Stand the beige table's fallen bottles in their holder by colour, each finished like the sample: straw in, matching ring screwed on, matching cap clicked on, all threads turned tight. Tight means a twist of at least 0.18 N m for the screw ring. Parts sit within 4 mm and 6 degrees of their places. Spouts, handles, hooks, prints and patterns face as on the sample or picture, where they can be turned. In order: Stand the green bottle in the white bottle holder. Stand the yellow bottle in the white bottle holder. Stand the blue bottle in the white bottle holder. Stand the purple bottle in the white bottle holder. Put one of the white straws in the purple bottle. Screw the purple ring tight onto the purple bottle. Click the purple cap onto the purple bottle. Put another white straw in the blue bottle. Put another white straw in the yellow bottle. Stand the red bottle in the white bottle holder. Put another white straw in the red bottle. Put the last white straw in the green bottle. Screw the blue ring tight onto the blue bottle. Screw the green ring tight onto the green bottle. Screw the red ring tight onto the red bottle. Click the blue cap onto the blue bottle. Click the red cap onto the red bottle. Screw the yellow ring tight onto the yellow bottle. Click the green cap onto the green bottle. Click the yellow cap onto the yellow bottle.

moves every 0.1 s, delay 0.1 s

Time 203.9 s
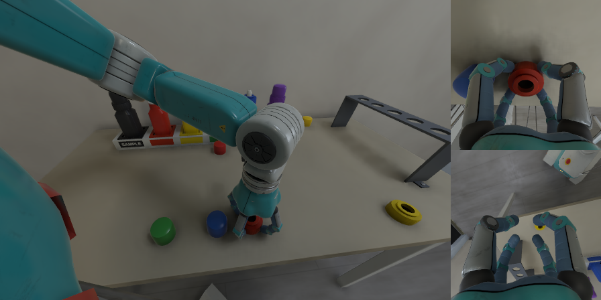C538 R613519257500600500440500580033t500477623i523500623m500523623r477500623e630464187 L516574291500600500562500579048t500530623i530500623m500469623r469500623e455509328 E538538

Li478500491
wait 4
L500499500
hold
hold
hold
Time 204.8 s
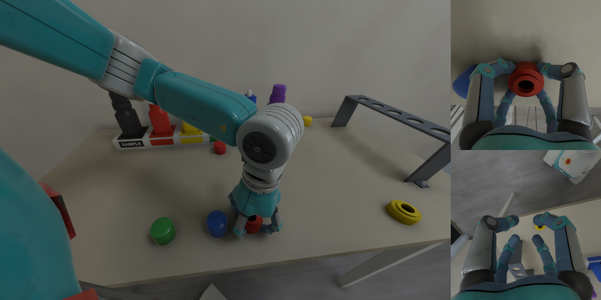C538 R613519257500600500440500580033t500477623i523500623m500523623r477500623e630464187 L516574291500600500562500579046t500529622i529500622m500471622r470500622e455509328 E538538

L499488499t500479490i469500484m500531484r531500484
L499476499t500474487i464500479m500537479r537500479
L500461500500497499500i463500478m500537478r537500478
L498451502500491500500t500474487
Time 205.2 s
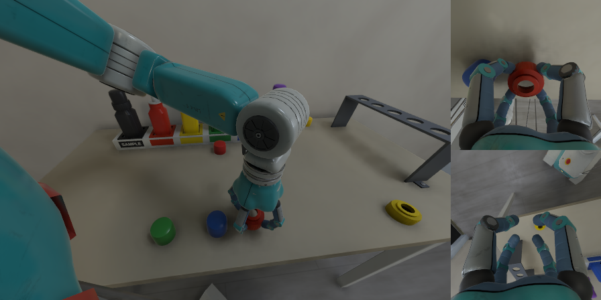C538 R613519257500600500440500580033t500477623i523500623m500523623r477500623e630464187 L516568291500600500561500579045t500529622i529500622m500471622r471500622e455507329 E538538

L489449512500478500500
L477453524500466500500
L466463536500461500500
L459473543500461501500
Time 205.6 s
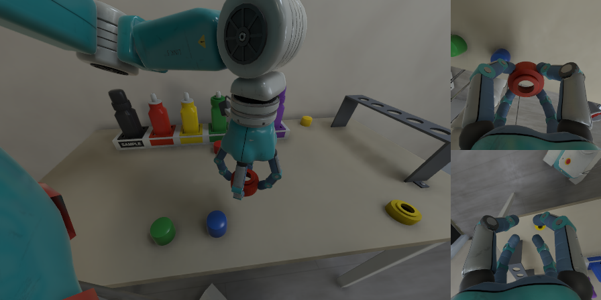C538 R613519257500600500440500580033t500477623i523500623m500523623r477500623e630464187 L510547299501600500528500596044t500529622i529500622m500471622r471500622e449499334 E538538

L456480546500461501500
L455482548500462500500e437471500
L455483548500463500500
L455483548501463500500
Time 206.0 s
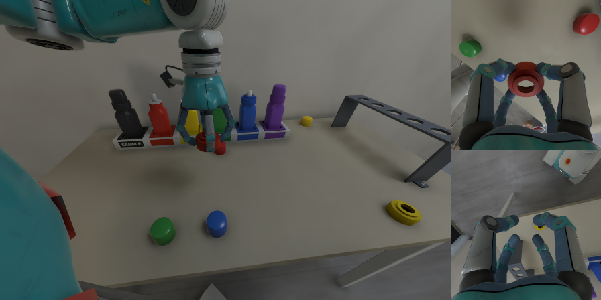C538 R613519257500600500440500580033t500477623i523500623m500523623r477500623e630464187 L488538322501600500464501593044t500529622i529500622m500471622r471500622e416485336 E538538

L456484548501463501500
L456483548500463501500
L455483548500463500500
L455484548501463500500
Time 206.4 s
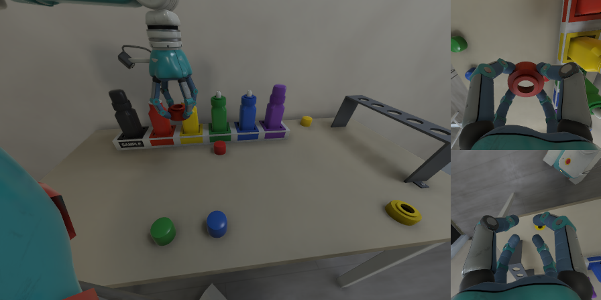C538 R613519257500600500440500580033t500477623i523500623m500523623r477500623e630464187 L469531343500600500419501559044t500529622i529500622m500471622r471500622e397471329 E538538

L456484547501463501500
L457485546500464501500
L461491543500467500500
L466498537501472500500
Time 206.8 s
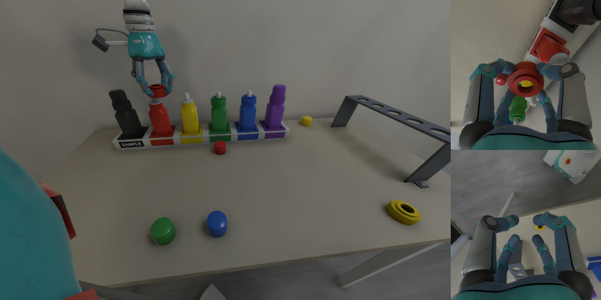C538 R613519257500600500440500580033t500477623i523500623m500523623r477500623e630464187 L452526361500600499401500515044t500529622i529500622m500471622r471500622e391463325 E538538

L477506525501481500500
L487511512501490500500
L495508504
hold
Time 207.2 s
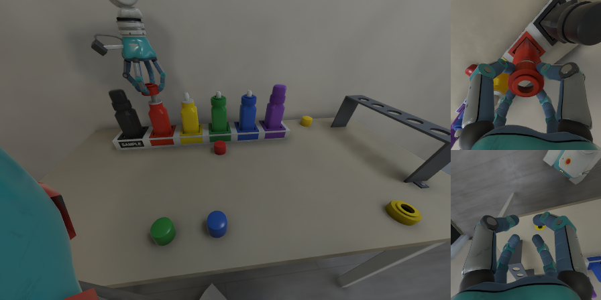C538 R613519257500600500440500580033t500477623i523500623m500523623r477500623e630464187 L443529371500600500401501490044t500529622i529500622m500471622r471500622e389463323 E538538

L500499499500500500500
hold
hold
L501505501
L502511503500500499500
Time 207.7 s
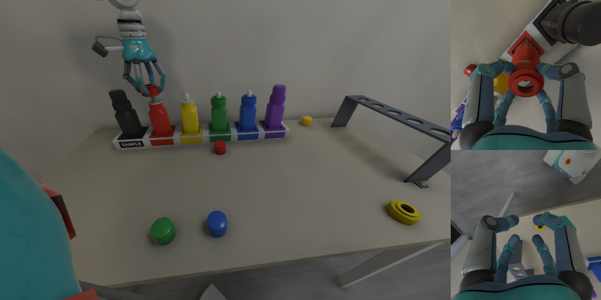C538 R613519257500600500440500580033t500477623i523500623m500523623r477500623e630464187 L443530371500600500401500490044t500529622i529500622m500471622r471500622e389463323 E538538

L502513502
L500513501
L499511499
L499508499
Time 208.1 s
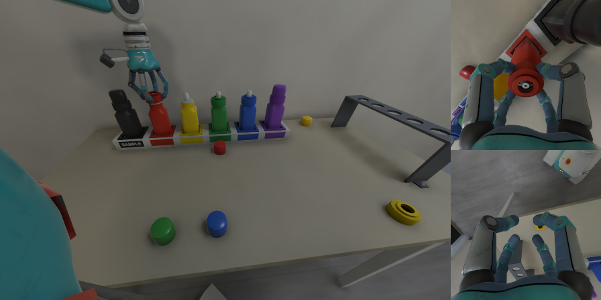C538 R613519257500600500440500580033t500477623i523500623m500523623r477500623e630464187 L444537372501600500401501489044t500529622i529500622m500471622r471500622e390467324 E538538

L500504499
hold
hold
hold
L499501500t500470483i459500472m500542472r541500472
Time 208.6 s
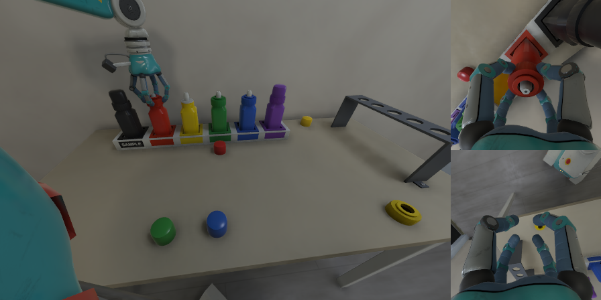C538 R613519257500600500440500580033t500477623i523500623m500523623r477500623e630464187 L444538372501600500401501489044t500529622i529500622m500471622r471500622e391468324 E538538

L499504500500504500500t500469482i458500471m500543470r542500471
L500503499500522500500
L500500499500541499500r543500471
L500500499500551499500i458500471
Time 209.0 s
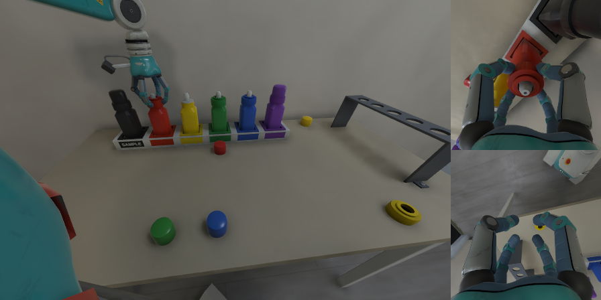C538 R613519257500600500440500580033t500477623i523500623m500523623r477500623e630464187 L444539372501600500401501512044t500529622i528500622m500471622r471500622e391468325 E538538

L500500499501554500500
L500500499501553500500
L500500499500553500500
L500500499500553500500
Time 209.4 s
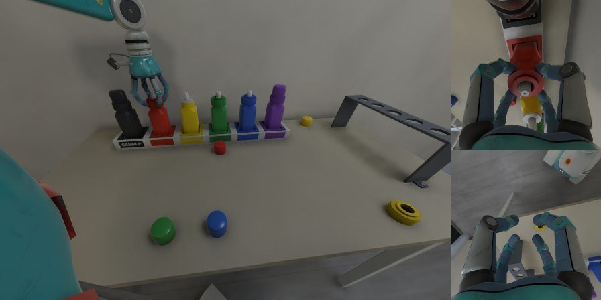C538 R613519257500600500440500580033t500477623i523500623m500523623r477500623e630464187 L444539372501600501438500579044t500528622i529500622m500471622r471500622e391468325 E538538

L500500499500553500500
L500500499500553499500
L500500499500553499500
L500500499500553499500
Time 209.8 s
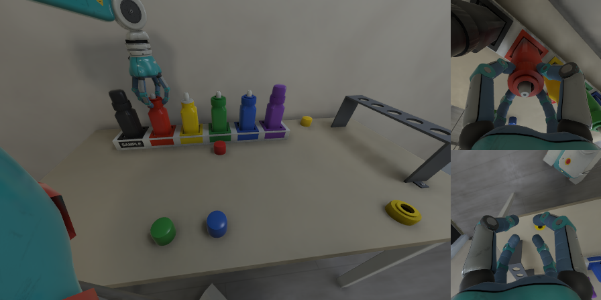C538 R613519257500600500440500580033t500477623i523500623m500523623r477500623e630464187 L444539372501600500513500599044t500528622i529500622m500471622r471500622e391468325 E538538

L500500499500553500500
L500500499500553500500
L500500499500553499500
L499500499500554499500
